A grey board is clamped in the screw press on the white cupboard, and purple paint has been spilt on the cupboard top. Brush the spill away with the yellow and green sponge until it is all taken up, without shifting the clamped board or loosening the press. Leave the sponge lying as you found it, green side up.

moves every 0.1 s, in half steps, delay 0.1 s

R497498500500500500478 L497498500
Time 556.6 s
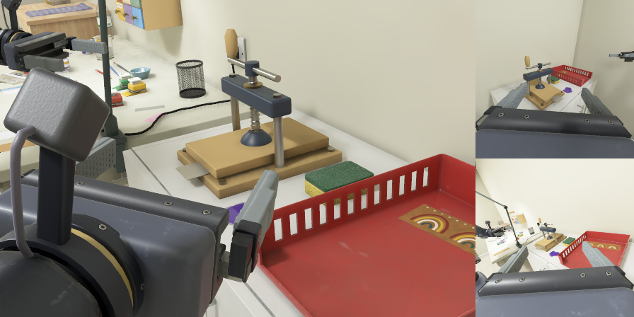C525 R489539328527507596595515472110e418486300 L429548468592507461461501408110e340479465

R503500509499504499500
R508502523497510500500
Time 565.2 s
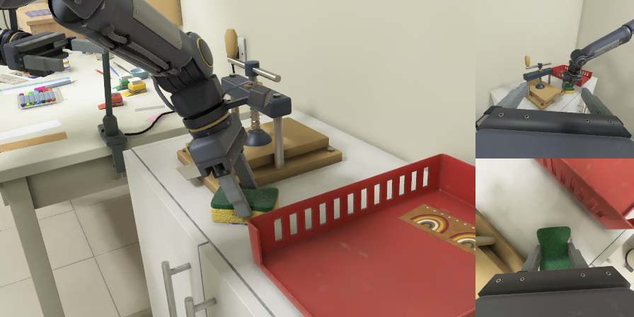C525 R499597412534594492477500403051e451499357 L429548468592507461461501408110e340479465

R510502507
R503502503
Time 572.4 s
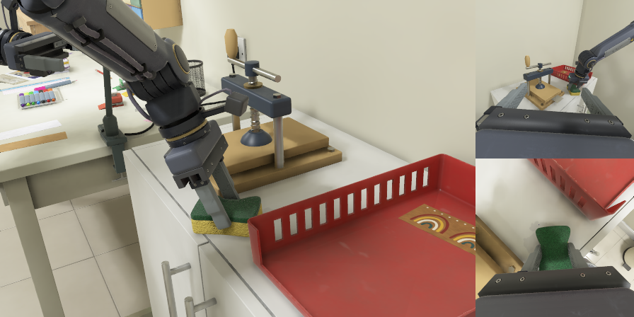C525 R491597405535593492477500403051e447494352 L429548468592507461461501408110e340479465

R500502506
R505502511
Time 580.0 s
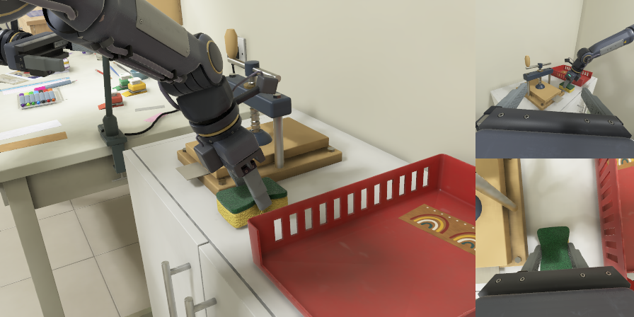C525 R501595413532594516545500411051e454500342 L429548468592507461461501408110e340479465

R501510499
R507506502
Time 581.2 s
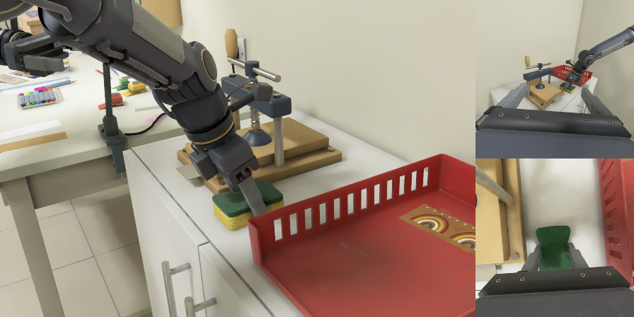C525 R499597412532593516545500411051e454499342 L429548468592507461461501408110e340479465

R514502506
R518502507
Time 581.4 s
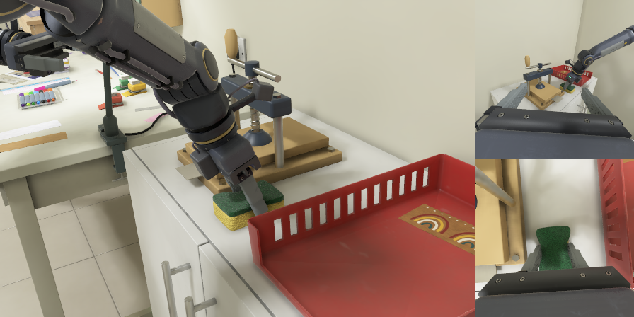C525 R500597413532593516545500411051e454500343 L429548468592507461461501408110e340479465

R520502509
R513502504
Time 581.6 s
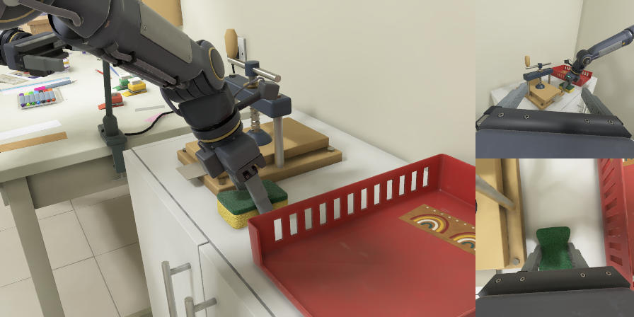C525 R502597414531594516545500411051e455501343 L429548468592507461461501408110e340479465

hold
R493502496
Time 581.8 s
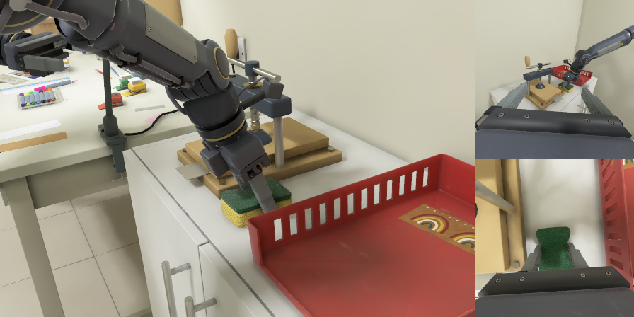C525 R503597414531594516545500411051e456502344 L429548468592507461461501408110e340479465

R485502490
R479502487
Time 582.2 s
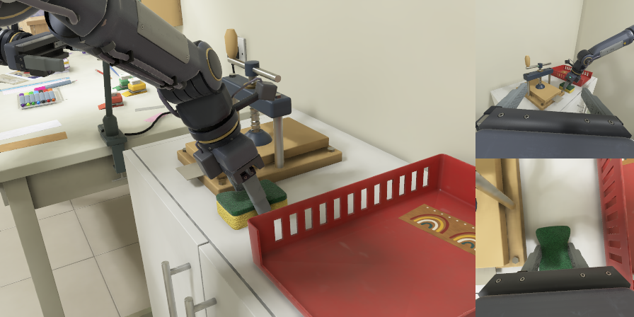C525 R500597413532593516545500411051e455500343 L429548468592507461461501408110e340479465

R494502497
R506502500
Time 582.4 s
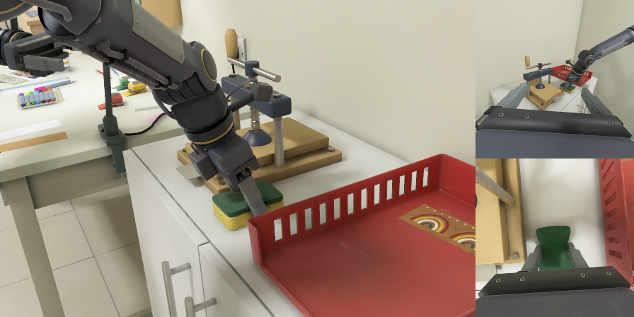C525 R499597412532593516545500411051e454499342 L429548468592507461461501408110e340479465

R513500504
R517490506
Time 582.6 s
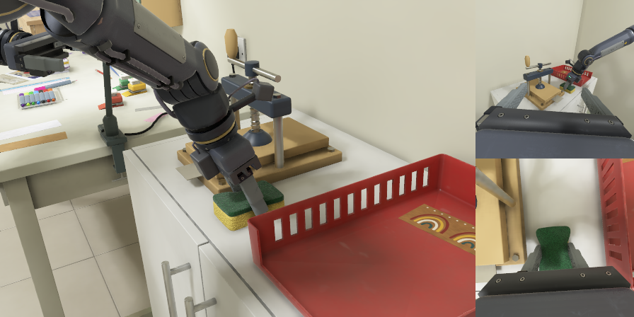C525 R500597413532594516545500411051e454500343 L429548468592507461461501408110e340479465

R520478506
R525472506
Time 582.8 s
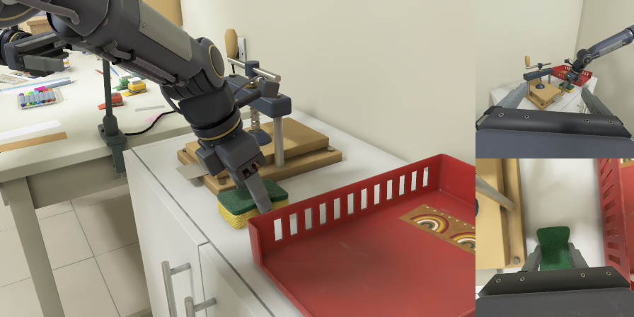C525 R502595413531594516545500411051e455501343 L429548468592507461461501408110e340479465

R535470508
R548480512
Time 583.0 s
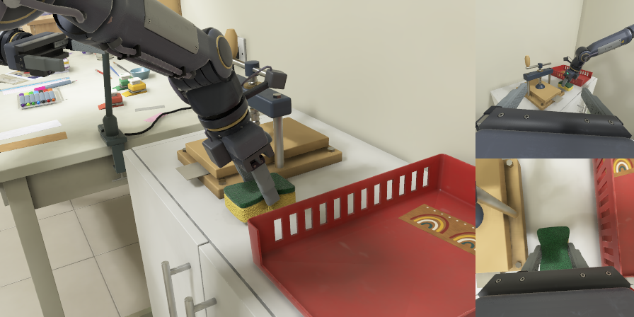C525 R505592414531594516545500411051e455501343 L429548468592507461461501408110e340479465

R556488515
R562494515
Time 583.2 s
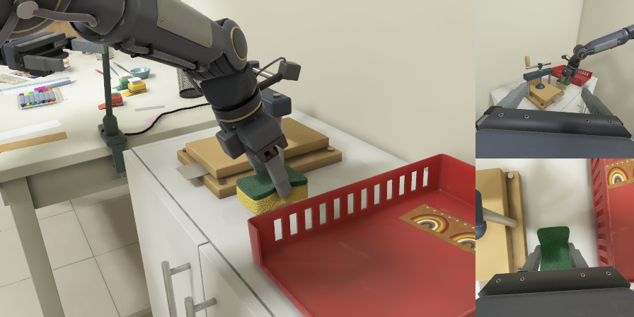C525 R511591416531594516545500411051e457503343 L429548468592507461461501408110e340479464

R558498514
R551498512
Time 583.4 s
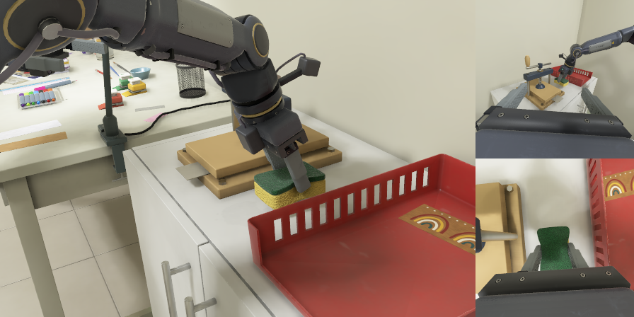C525 R517590417531594516545500411051e459507346 L429548468592507461461501408110e340479464

R541498510
R523498506
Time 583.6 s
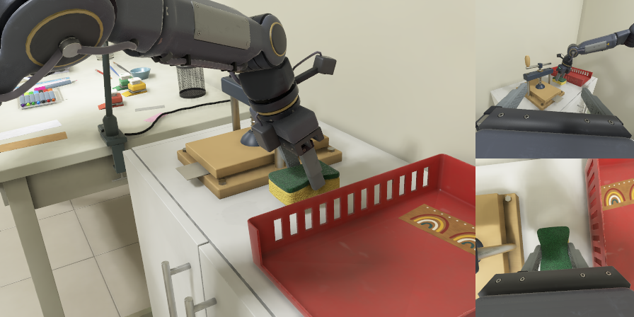C525 R523590419531594516545500411051e461510348 L429548468592507461461501408110e340479464

hold
hold
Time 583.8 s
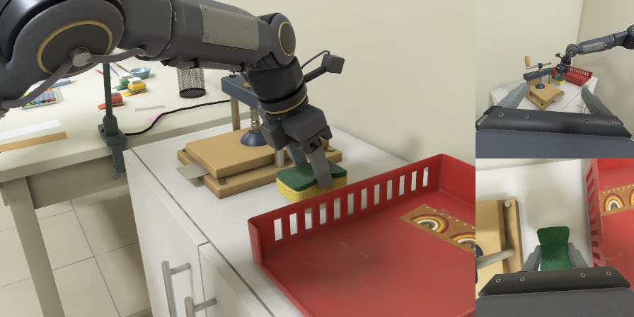C525 R525590419531594516545500411051e463512349 L429548468592507461461501408110e340479464

hold
R514498506
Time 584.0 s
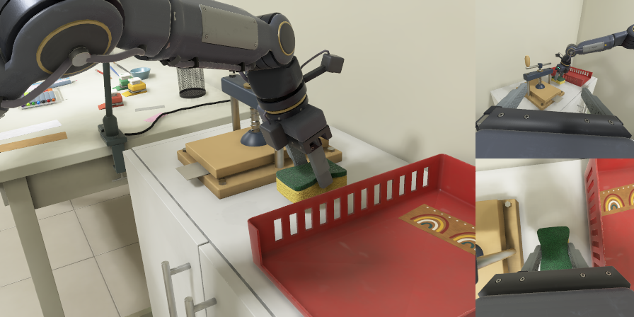C525 R525590419531594516545500411051e463512349 L429548468592507461461501408110e340479464

R531498515
R541502522
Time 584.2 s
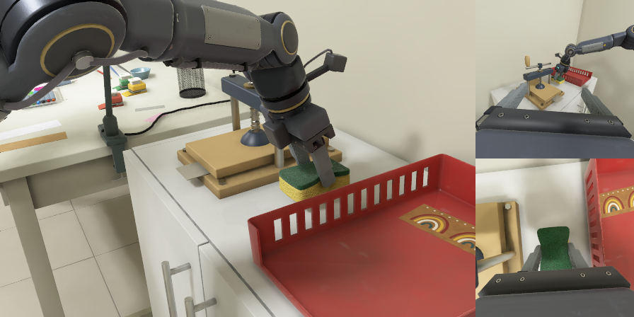C525 R527590420531594516545500411051e463513350 L429548468592507461461501408110e340479464

R541504522
R532510516
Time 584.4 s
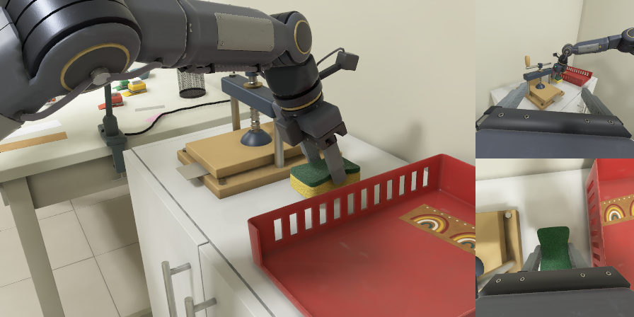C525 R531591423531594516545500411051e465517353 L429548468592507461461501408110e340479464

R524516510
R514520506
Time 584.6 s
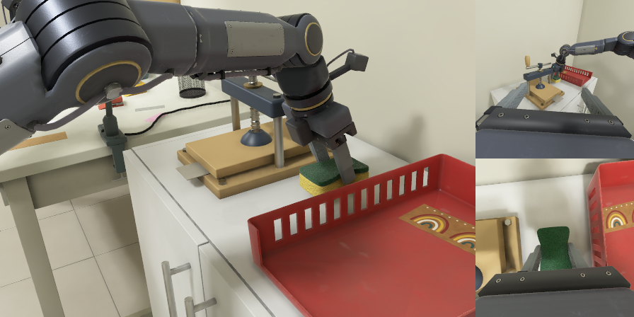C525 R535592424531594516545500411051e466521356 L429548468592507461461501408110e340479464

R507518504
R503510500
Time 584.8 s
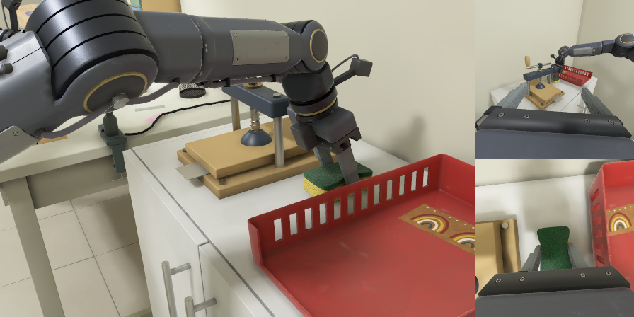C525 R536595425531594516545500411051e467524358 L429548468592507461461501408110e340479464

hold
R497500497
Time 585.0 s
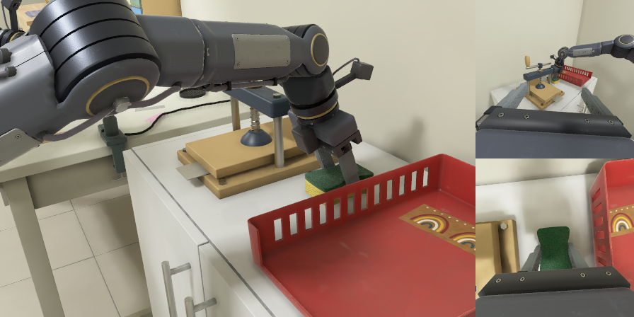C525 R537595425531594516545500411051e467525359 L429548468592507461461501408110e340479464

hold
hold
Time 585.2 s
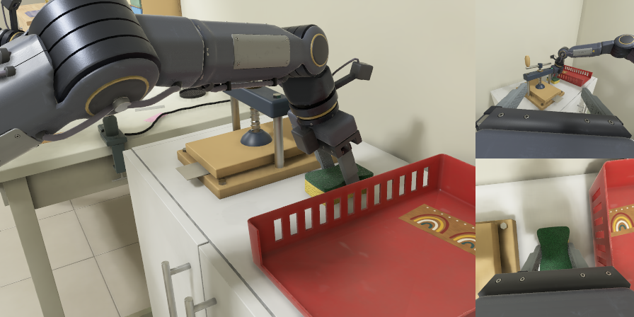C525 R536595425531594516545500411051e467524358 L429548468592507461461501408110e340479464

R499500499500500500537
hold
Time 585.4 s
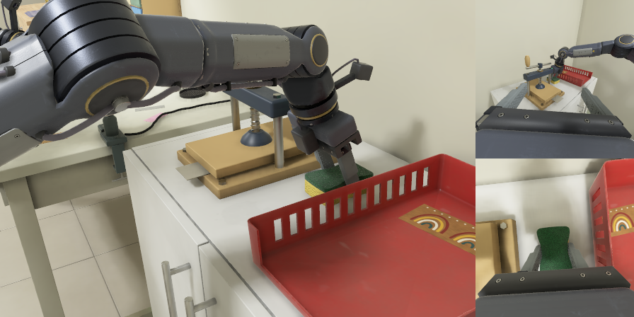C525 R536596425531594516545500411051e467524358 L429548468592507461461501408110e340479464

hold
hold
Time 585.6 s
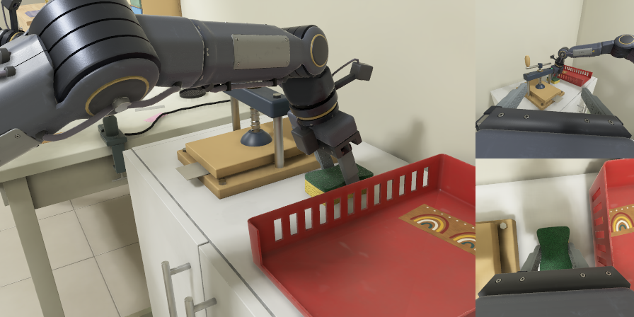C525 R536596425531594516545500411060e467524358 L429548468592507461461501408110e340479464

hold
hold
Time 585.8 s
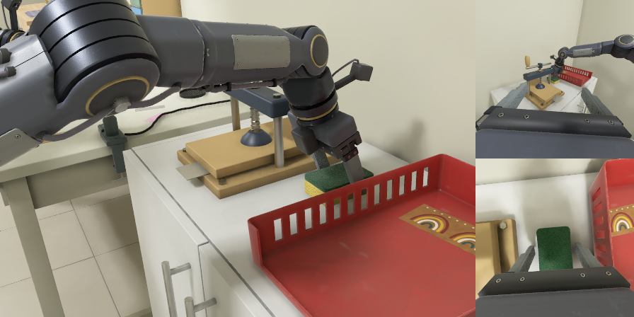C525 R536596425531594516545500411088e467525358 L429548468592507461461501408110e340479464

R499494499
R494482497
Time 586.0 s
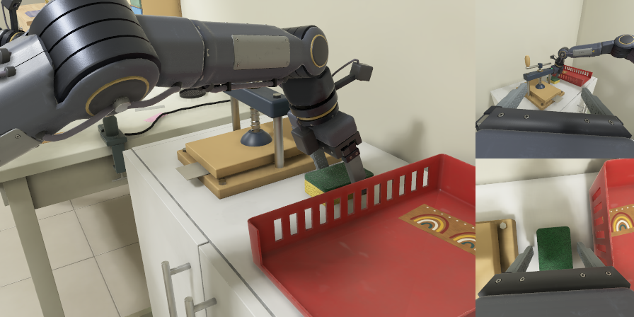C525 R536596425531594516545500411088e467525358 L429548468592507461461501408110e340479464

R489464494
R482446490
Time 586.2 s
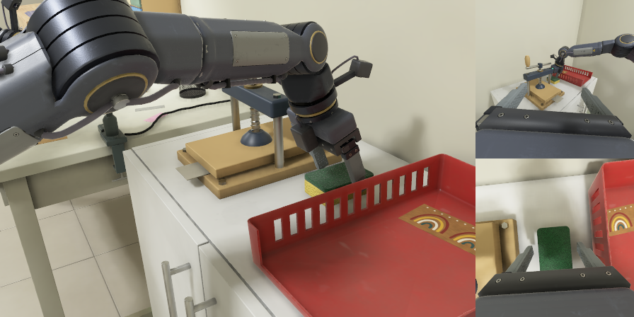C525 R536594425531594516545500411088e467524358 L429548468592507461461501408110e340479464

R475434486
R462426481
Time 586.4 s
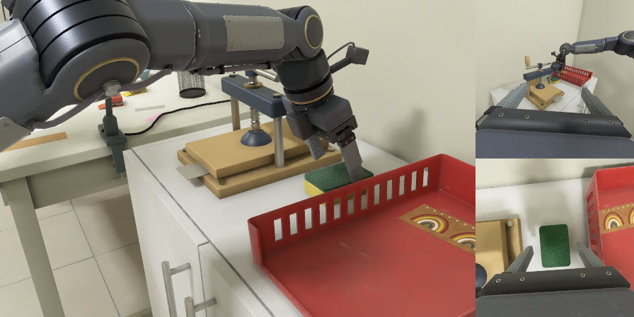C525 R534587424532594516545500411088e465520356 L429548468592507461461501408110e340479464

R452422477
R448428472e465438464
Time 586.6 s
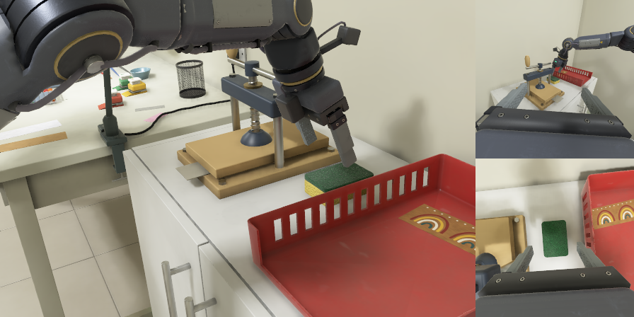C525 R530580422532594516545500411088e463514353 L429548468592507461461501408110e340479464

R449440471
R455456477
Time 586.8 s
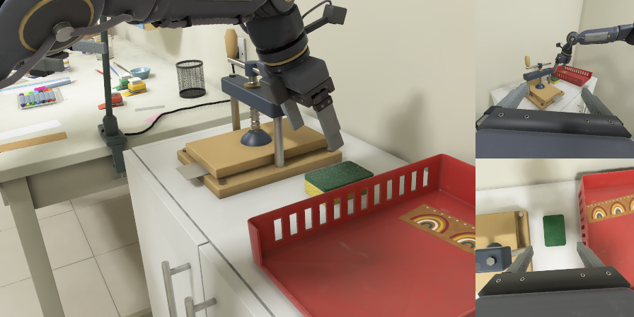C525 R524572419532593516545500411088e459507349 L429548468592507461461501408110e340479464

R466470483
R482484490
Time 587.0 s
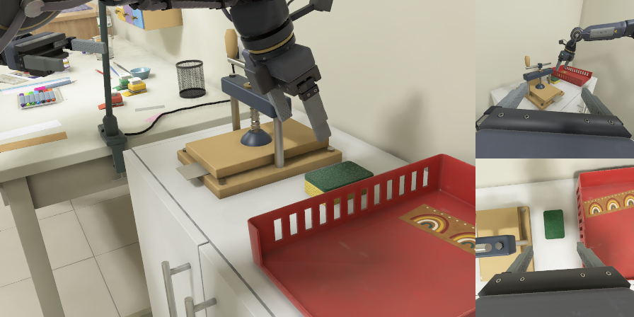C525 R520568417532593516545500411088e456502345 L429548468592507461461501408110e340479464

R493494496
hold
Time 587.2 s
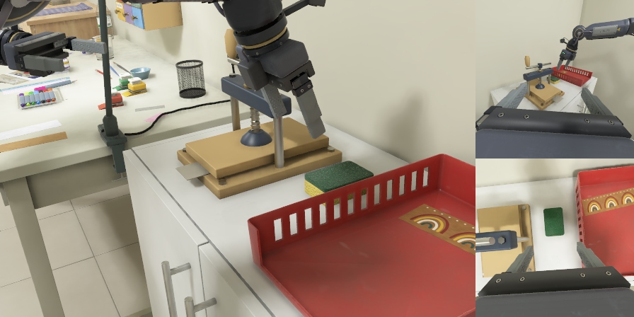C525 R518567416532594516545500411088e455501344 L429548468592507461461501408110e340479464

R499498499
hold
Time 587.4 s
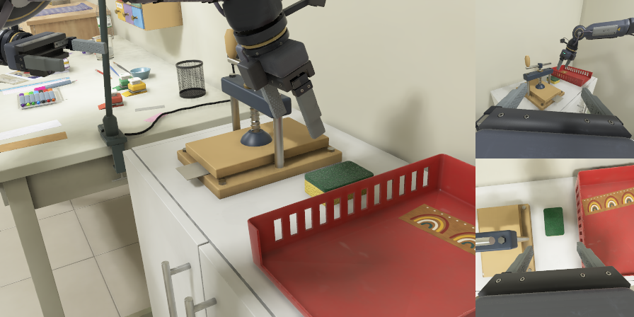C525 R518567416531594516545500411088e455501344 L429548468592507461461501408110e340479464

hold
hold
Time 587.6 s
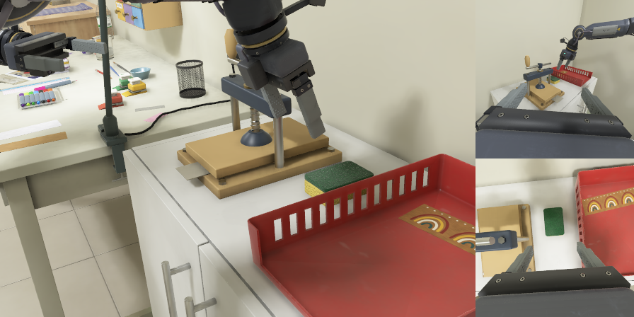C525 R518567416531594516545500411088e455501344 L429548468592507461461501408110e340479464

hold
hold
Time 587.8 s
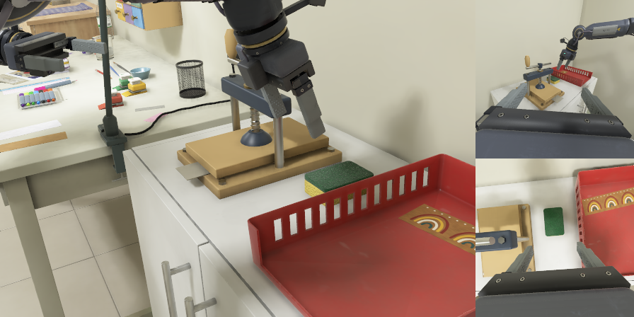C525 R518567416531594516545500411088e455501344 L429548468592507461461501408110e340479464

hold
hold
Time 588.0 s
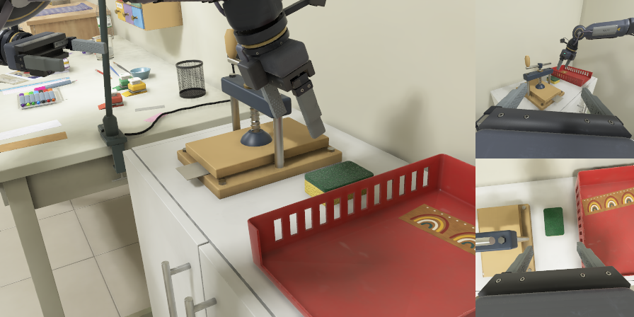C525 R518567416531594516545500411088e455501344 L429548468592507461461501408110e340479464

hold
hold
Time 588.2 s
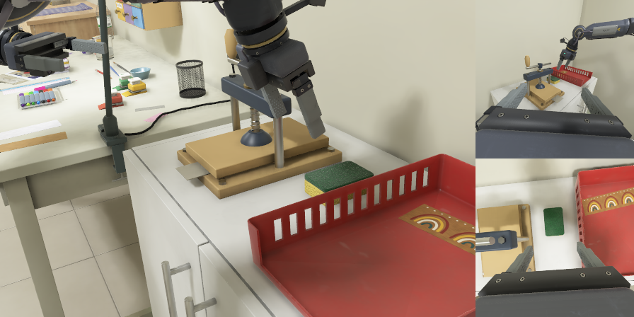C525 R518567416531594516545500411088e455501344 L429548468592507461461501408110e340479464

hold
hold
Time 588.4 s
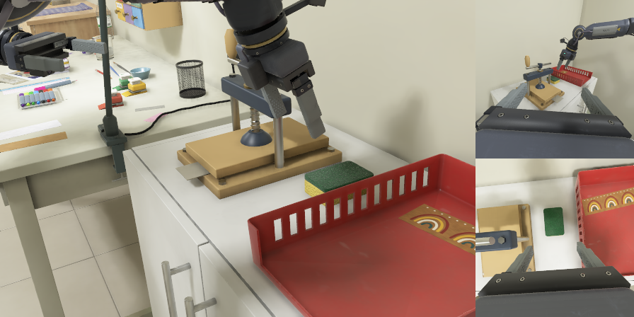C525 R518567416531594516545500411088e455501344 L429548468592507461461501408110e340479464

hold
hold
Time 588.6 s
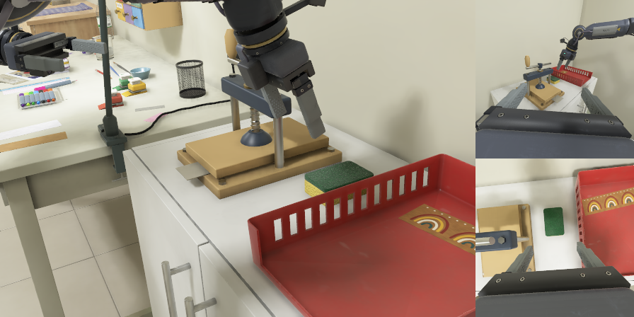C525 R518567416531594516545500411088e455501344 L429548468592507461461501408110e340479464

done
